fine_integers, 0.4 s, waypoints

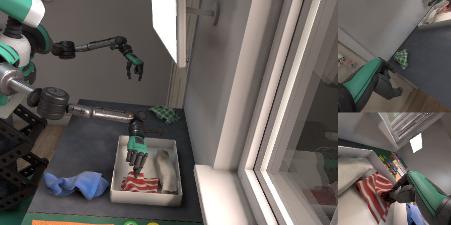R 637 -427 61, -15 -47 -87, 25 -87 43, 0, tips 15 39 125, 16 54 126, 7 45 63, -10 43 56, -22 41 51. L 589 324 147, 7 -15 -99, -86 49 -14, 31, tips 15 -15 124, 15 -78 125, 6 -43 74, -10 -40 66, -21 -39 60. Base. Camera 620 -1410 808, 10 89 -44, 99 -4 13
63741,-42682,6134,26400,2882,-2902,0,1494,3884,12529,1619,5369,12615,655,4492,6297,-997,4288,5582,-2169,4134,5066,58854,32435,14698,15569,-27040,2580,3075,1489,-1505,12417,1531,-7812,12549,632,-4348,7386,-995,-4004,6628,-2145,-3917,5971,0,0,0

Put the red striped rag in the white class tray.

65616,-41970,5315,26375,2746,-2138,0,1701,6060,11664,2033,3314,11757,657,4478,6296,-1012,4315,5564,-2103,4046,5139,58881,32449,14693,15651,-27009,2553,3019,1510,-1469,12457,1521,-7781,12559,660,-4349,7368,-985,-4005,6596,-2133,-3892,5894,1,46,-3
